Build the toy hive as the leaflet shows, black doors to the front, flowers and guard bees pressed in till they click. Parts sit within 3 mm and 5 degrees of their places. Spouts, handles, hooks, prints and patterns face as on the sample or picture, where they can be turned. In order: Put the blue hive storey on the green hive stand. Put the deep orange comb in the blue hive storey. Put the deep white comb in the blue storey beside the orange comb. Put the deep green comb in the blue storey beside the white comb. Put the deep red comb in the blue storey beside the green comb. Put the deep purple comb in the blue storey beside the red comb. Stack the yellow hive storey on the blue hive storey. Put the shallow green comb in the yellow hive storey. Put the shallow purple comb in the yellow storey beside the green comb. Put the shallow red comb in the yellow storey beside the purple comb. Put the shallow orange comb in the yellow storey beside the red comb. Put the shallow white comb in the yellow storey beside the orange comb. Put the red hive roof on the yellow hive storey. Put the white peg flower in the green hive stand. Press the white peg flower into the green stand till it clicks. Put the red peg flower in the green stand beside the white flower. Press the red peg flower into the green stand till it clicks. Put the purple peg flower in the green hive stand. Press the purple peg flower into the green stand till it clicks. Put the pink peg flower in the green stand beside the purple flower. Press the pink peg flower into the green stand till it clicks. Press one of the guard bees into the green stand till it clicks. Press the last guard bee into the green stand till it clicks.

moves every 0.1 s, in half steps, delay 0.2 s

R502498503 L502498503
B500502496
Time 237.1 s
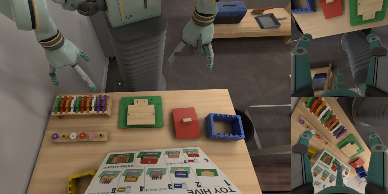C562 R436601328500600500593500536142t500418647i571541647m429541647e380531370 L539600346500600500406500465142t500582647i571459647m429459647e585551398

B502508486
R502496503 B504517473
B506526459
B508533447
B510539438
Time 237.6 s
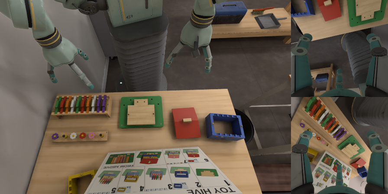C562 R433601331500600500595500530142t500418647i571541647m429541647e381531374 L537600343500600500405500470142t500582647i571459647m429459647e587551394

B512543431
B513546425
B513547423
B513546424
B513544427
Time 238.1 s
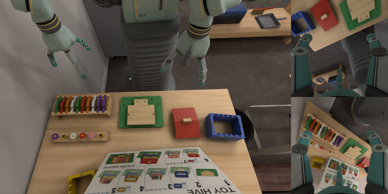C562 R429601346500600500600500506142t500418647i571541647m429541647e387531399 L532600333500600500400500494142t500582647i571459647m429459647e592551371

B511541433
B509536442
B507529452
B506522464
B503513478
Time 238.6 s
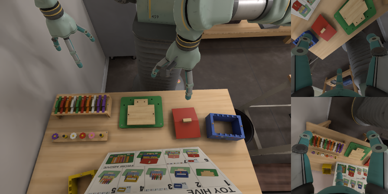C562 R427601361500600500598500482142t500418647i571541647m429541647e399531424 L524600323500600500402500519142t500582647i571459647m429459647e591551345

B501505491
hold
hold
hold
hold
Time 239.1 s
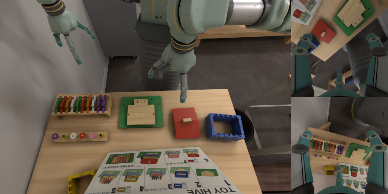C562 R426601365500600500597500476142t500418647i571541647m429541647e404531431 L521600322500600500403500524142t500582647i571459647m429459647e589551338

hold
hold
hold
hold
hold
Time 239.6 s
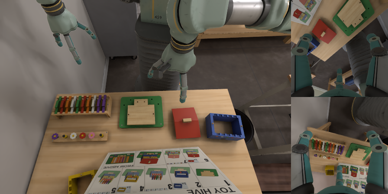C562 R426601365500600500597500476142t500418647i571541647m429541647e404531431 L521600321500600500403500524142t500582647i571459647m429459647e589551338

R498498504
R485502509499504503500
R466506521498508504500
R443514534497512507500
R426522547495516508500
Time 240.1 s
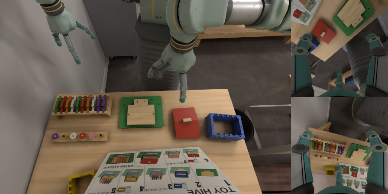C562 R425601365499600500597501476142t500418647i571541647m429541647e404531431 L521600322500600500403500524142t500582647i571459647m429459647e589551338

R409534559496518509500
R401548569496520509500
R401562576498522508500
R407578582497522507500
R419594583499520505500
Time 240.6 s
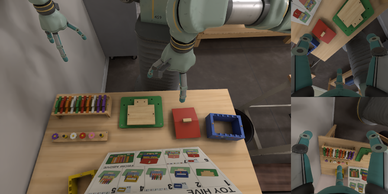C562 R410606373495600498594504466142t500418647i571541647m429541647e398537443 L521600322500600500403500524142t500582647i571459647m429459647e589551338

R436612580499514503500e457612572
R458626570498510501500e460626561
R482634555499504498500e463638548
R505638536497498499500e470642532
R529636517496492498500e477640512
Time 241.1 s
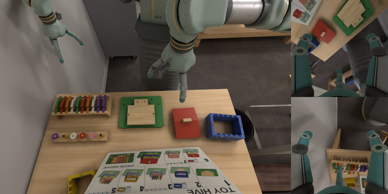C562 R394626389493600497589505454142t500418647i571541647m429541647e389557460 L521600322500600500403500524142t500582647i571459647m429459647e589551338

R551630500495486496500e481642495
R570618484493482497500e486642480
R580604470491478496500e494636466
R586588460489476497500e498618457
R585570456487476498500e504604449
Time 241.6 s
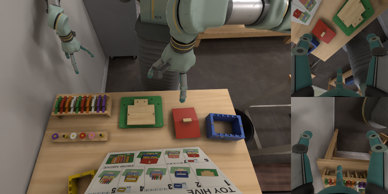C562 R399653392495600494591502459142t500418647i571541647m429541647e384584463 L521600322500600500403500524142t500582647i571459647m429459647e589551338

R583554455488476500500e507590445
R575540457488480500500e507572449
R564528466491482501500e507554456
R547518474493486500500e505538466
R532508483
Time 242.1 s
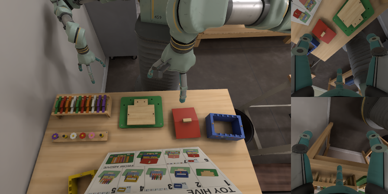C562 R416668382498599485597498475142t500418647i571541647m429541647e385604454 L521600321500600500403500524142t500582647i571459647m429459647e589551338

hold
R508500498
hold
hold
hold
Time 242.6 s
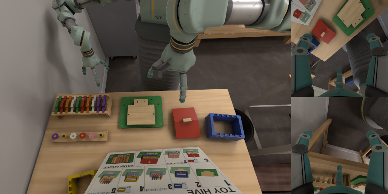C562 R421670379499599483598497480142t500418647i571541647m429541647e385609450 L521600322500600500403500524142t500582647i571459647m429459647e589551338

hold
hold
hold
R504494502
R504494502498500501500
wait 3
R500488493497502499500t500505500i496498500m504498500 L513504499500504500500
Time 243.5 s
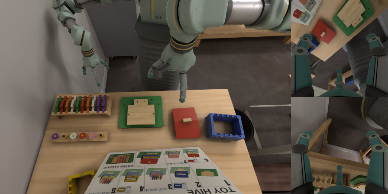C562 R421670380499598482598497480142t500418647i571541647m429541647e385609450 L521600322500600500403500524142t500582647i571459647m429459647e589551338

R498476480493504497500t500512500i490494500m510494500 L528514492500508500500
R494456455485510495500i490494500m510494500 L552530482500518500500
R490438433477514493500t500510499i491495499m509495499 L575544474500526500500
R486424415471518490500t500506500i491495500m509495500 L594558467500534500500
R485416404468520489500t500505500i490495500m510495500 L605566465500538500500
R482416396465522488500t500505500i490494500m510494500 L609570465500540500500
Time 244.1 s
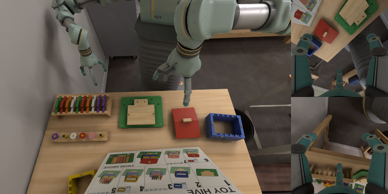C562 R420665374501597476597494476122t500431647i560535647m440535647e385608449 L527604319500600500405500531142t500582647i571459647m429459647e595553338

R482422392463522489500t500506500i490494500m510494500 L611570464500542500500
R482436389464522491500t500508500i490494500m510494500 L613570463500542500500
R482454392467520492500t500508500i490494500m510494500 L613570463500542500500
R485470409473516493500t500508500i490494500m510494500 L613570463500542500500
R490484433479512496500t500508500i490494500m510494500 L613570463500542500500
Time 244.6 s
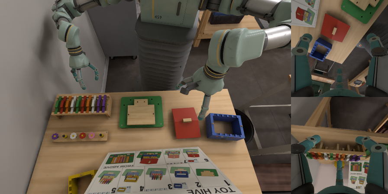C562 R417650353503589455592480466094t500440647i546526647m454526647e386611442 L548617312500600500417500556142t500582647i571459647m429459647e613561340

R493492462487508498500t500509500i490494500m510494500 L613570463498542501500
R499494482t500509500i495497500m505497500 L613568463498540501500
Rt500512500i496498500m504498500 L613570463500540500500
Rt500512500 L610570462500540500500
R501498502t500506499i489494497m511494497 L600568465499538498500
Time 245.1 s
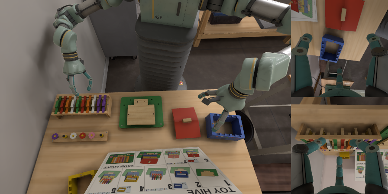C562 R414646339501582443588472461065t500453647i532519647m468519647e388617436 L570632304500600500436500577142t500582647i571459647m429459647e628569346

Rt500502500i499499500m501499500 L587566471499532498500
Rt500502500 L560556480499522498500
L536544490500514500500
L517526497
Ri501501500m499501500
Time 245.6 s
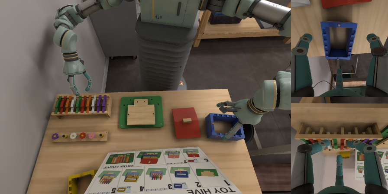C562 R414646339501582443588472461051t500463647i528516646m472516646e389617435 L589645297500600500456500590142t500582647i571459647m429459647e635576350

L501504502
hold
hold
hold
hold
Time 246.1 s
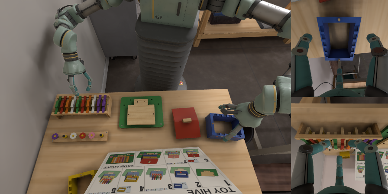C562 R414646339501582443588472461053t500465647i530517647m470517647e389617435 L591649297500600500459500591142t500582647i571459647m429459647e636578350

hold
L499494503
L500494504
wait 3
L501508502
L502522499t500496500i496502500m504502500
L502538499t500495500
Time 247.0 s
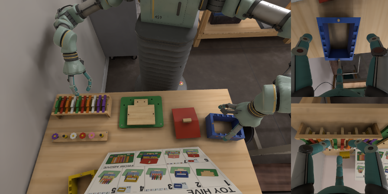C562 R414646339501582443588472461054t500465647i530517647m470517647e389617435 L591649297500600500459500591142t500582647i571459647m429459647e636578350

L499548498t500496500
L500548500t500496501i494503502m506503502
L500540500t500499500i499501500m501501500
L501526502t500495501i492505502m508505502
Lt500501499i502499499m498499499
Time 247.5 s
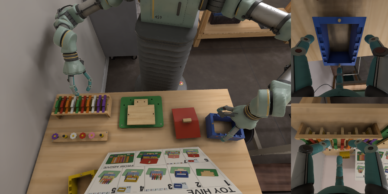C562 R414646339501582443588472461054t500465647i530517647m470517647e389617435 L591656296500600500459500591137t500577647i566461647m434461647e635581349

hold
Lt500499499i500500498m500500498
Lt500495500i498501499m502501499
Lt500494500i497502500m503502500
Lt500495500i496503500m504503500
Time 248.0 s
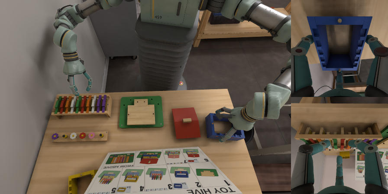C562 R414646339501582443588472461054t500465647i530517647m470517647e389617435 L591660296500600500459500591135t500576647i565462647m435462647e635583349

Li496503500m504503500
Li496502500m504502500
Lt500498500i496502500m504502500
Lt500497500i500499500m505502500
Lt500502500
Li501500500m504502500
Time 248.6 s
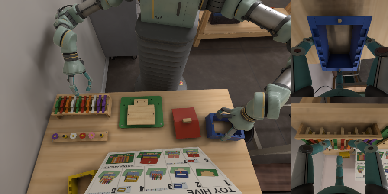C562 R414646339501582443588472461054t500465647i530517647m470517647e389617436 L591660296500600500459500591119t500569646i559466647m442467647e635583349

Lt500497501i496503501
Lt500489501i487508501m511507501
Lt500482501i479512501m519511500
Lt500482501i477514501m522513500
hold
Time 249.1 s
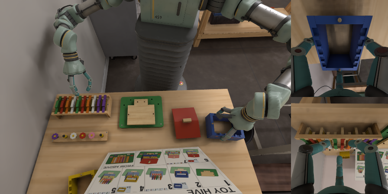C562 R414646339501582443588472461054t500465647i530517647m470517647e389617435 L591660296500600500459500591115t500568647i558466647m446469647e635583349

Li479516500m518510499
Lt500483500i480516500
Lt500482501
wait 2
R498496501502496499500 L501484502i481517500m516508499
R497496499504488500500 L499466503500496500500
R493494497507476500500 L489444504498488501500
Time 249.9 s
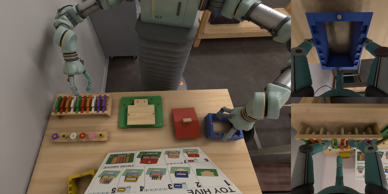C562 R414646339501582443588472461054t500465647i530517647m470517647e389617435 L591660296500600500459500591109t500566647i555466647m451472647e635583349

R490492495511466498500 L476430507498476501500
R486490492513458499500 L465432512500464500500i481518500
R485490490515454498500 L458440511500456500500
R485490490515450498500 L454450513500452500500
R485490490515450498500 L454456513500450500500
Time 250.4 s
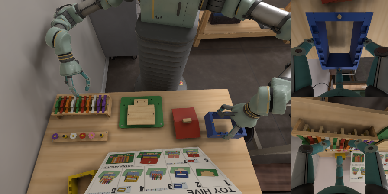C562 R413646338510585448593473474054t500465647i530518647m470517647e388615433 L588651297500600500450500586109t500566647i556466647m451471647e635579349

R487488489515448498500 L453458514500448500500
R487488489515448498500 L452460513500448500500t500483501i481519500m515509499
R487488489514448501500 L450462514500448500500
R487488489514450503500 L449468512500448500500
R487488489515450505500 L447474513500448500500
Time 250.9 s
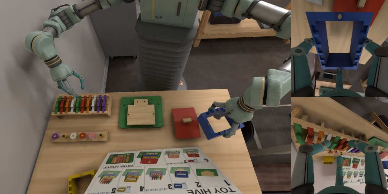C562 R411644336527590465596473504054t500465647i530518647m470518647e389610425 L579642299500600500423500564109t500566647i556467647m451471647e631575347

R487488489514450508500 L444480512501448502500
R488490488514450508500 L442486512501450502500
R489490490512448509500 L441488510498450501500
R489490490513448511500 L441490510498448501500
R489488490513448511500 L440490513498448501500
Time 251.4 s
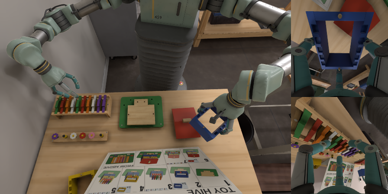C562 R408643334533593482591473531054t500465647i530518647m470518647e391603412 L569638301500600500407500537109t500566647i557467647m452471647e625574343

R489488490513450511500 L440490513500448500500t501483501i481519500m513509499
R489490490513450511500 L440490513500448500500
R489494490512450512500 L441492510500448500500
R489496490510450513500 L441492510500448500500
R490500492507448515500 L439494511499450503500
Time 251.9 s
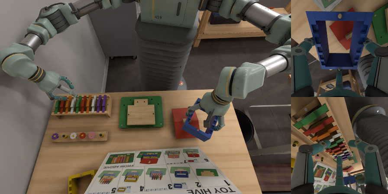C562 R405642332529596504575474561054t500465647i530518647m470518647e397594399 L556636303500600500400500499109t500567647i557468647m452471647e617575339

R493502492507448515500 L440496513499450503500
R493504492505448516500 L442502512498448501500t501482501m512508500
R493504492505450516500 L442506512500448500500
R491504493505450516500 L442508512500448500500
R491506493505450516500 L440508513500448500500
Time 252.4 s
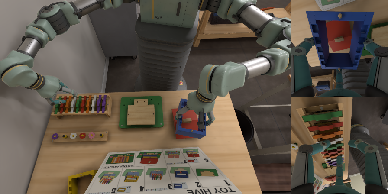C562 R403642330516597518552476582054t500465647i530518647m470518647e403587390 L544636304500600500407500464109t500567647i557468647m452471647e608576335

R491506493505450516500 L440510513498448501500
R493506492503450517500 L442510512498448501500t501482501m511508499
R493506492501450518500 L443508513498448501500
R494506494500450516500 L443508513500450500500
R494504494498448515500 L442508512500450500500
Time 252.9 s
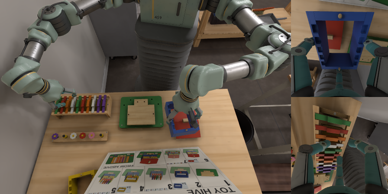C562 R400644328498597523524478594054t500465647i530518647m470518647e407585385 L532638306500600499425500434109t500567647i557468647m452471647e598579332

R492504495496448516500 L440510513501450502500
R492506495493450516500 L440510513498448501500t501482501m510508500
R492506495493450516500 L443510513498448501500t501482501i482519500
R492506495495450515500 L443508513500448500500t501482501m509508500
R492506495495450515500 L442508512500448500500t501482501e436528499
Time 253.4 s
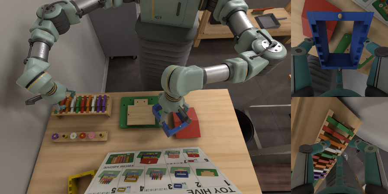C562 R398646326482596519495480598054t500465647i530518647m470518647e406584387 L521640308500600500449500414109t500567647i557468647m452472647e587583330

R492506495495452515500 L442510512500448500500t501482501
R493506497494454513500 L442510512498448501500t501482501i482520500
R496502498496462512500 L442510512498448501500t501482501
R497500499496472509500 L443508513498450501500t501482501m509507500
L443508513500450500500t502482501
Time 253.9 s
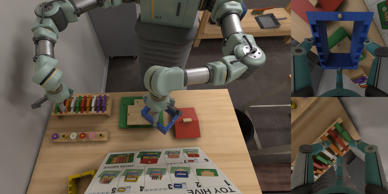C562 R396648325467594507465481592054t500465647i530518647m470518647e403584391 L509643310500600500483500401109t500567647i557468647m451472647e575588330

L444510512501450502500t502482501
L443510511500448500500t502482501m508507500
L443508511498448501500t502482501
L444508512498450501500t502482501
L447508513498454501500t502482501
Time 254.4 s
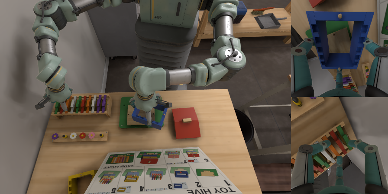C562 R395648324462593499452481586054t500465647i530518647m470518647e401584393 L496646311500600500522500402109t500567647i557468647m451472647e564591331

L458506511500462500500t502482501
L472502508500472500500t502482501
L484500505t502482501
Lt502482501
Lt502482501
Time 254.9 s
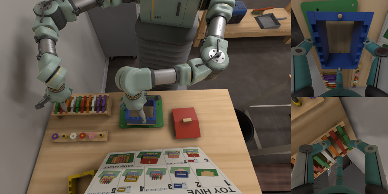C562 R394648324462593499452481586054t500465647i530518647m470518647e401584393 L486648313500600500549499413110t500567647i557468647m451472647e553594334

Lt502482501
Lt502482501
Lt502482501
Lt502482501
Lt502482501
L504496502t502482501
L507496503t502482501
Lt502482501
L505496501t502482501
Lt502482501
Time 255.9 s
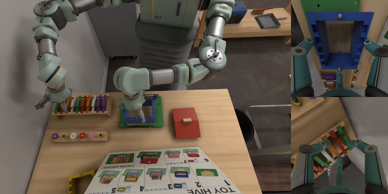C562 R395648324462593499452481586054t500465647i530518647m470518647e401584393 L485648313500600500552500414110t500567647i557468647m451472647e552594334

Lt502482501
Lt502482501
Lt502482501m508508500
L502498503500498500500t502482501
L502504503t502482501
L503508505t502482501
L502508503t502482501
L502508503t502482501
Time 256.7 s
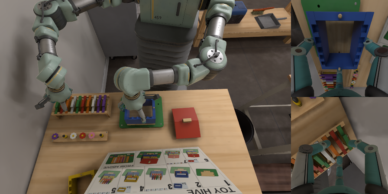C562 R395648324462593499452481586054t500465647i530518647m470518647e401584393 L485648313500600500552500415110t500567647i557468647m451472647e552594334

L504508502t502482501
L504508502t502482501
L504508502t502482501
Lt502482501
Lt502482501
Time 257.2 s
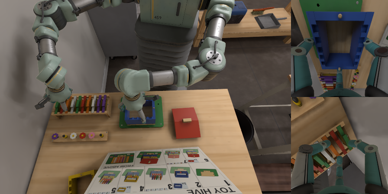C562 R395648324462593499452481586054t500465647i530518647m470518647e401584393 L485651314500600500553500415110t500567647i557468647m451472647e553596334

Lt502482501
Lt502482501
Lt502482501
Lt502482501
Lt502482501
L503498501t501491501i490509501m504504500
Lt500499500i500500501m500500501
Lt500501500i501499500m499499500
Lt500503500i502499500m498499500
L502498503t500504500i503499500m497498500
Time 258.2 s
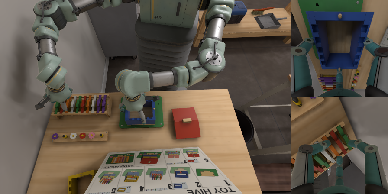C562 R395648324462593499452481586054t500465647i530518647m470518647e401584393 L485652313500600500553500415111t500568647i557467647m451472647e553596335

Lt500507500i507497500m489494500
Lt500505500i508496500m488493500
Lt500502500i503498500m490494499
Lt500499500i499500500
hold
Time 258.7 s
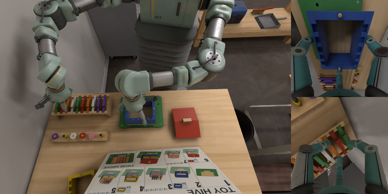C562 R395648324462593499452481586054t500465647i530518647m470518647e401584393 L485652314500600500553500415129t500575646i565463647m441466648e552596335

R504490502500498500500 L504490502t500499500
R504476502500496500500e502498496 L504476502
R501466502503488498500 L510452501501498502500t500490500i494504500m507504500
R501466502507478496500 L522424501501496502500t500488500i491505500m510506500
R501474502510466494500 L551420500500490500500t500489500i491505500m510506500
R502484503512458493500 L588440499500484500500t500505500i491505499m510506499
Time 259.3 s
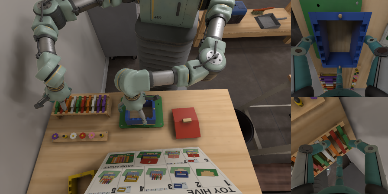C562 R395646324463593499450481585054t500465647i530518647m470518647e401584393 L485650314500600500553500415128t500572647i563464647m438464647e553595334

R502492503515452493500 L621468495500478500500t500509500i491505500m510506500e608500477
R504496502515450493500 L638488492500474500500i490506500m510506500
R503496501515450493500 L645500492500474500500i490506500m511506500
R501496502514452492500 L645506492500472500500i490506500m510506500
R499496503514452492500 L646512494500472500500i490506500m510506500
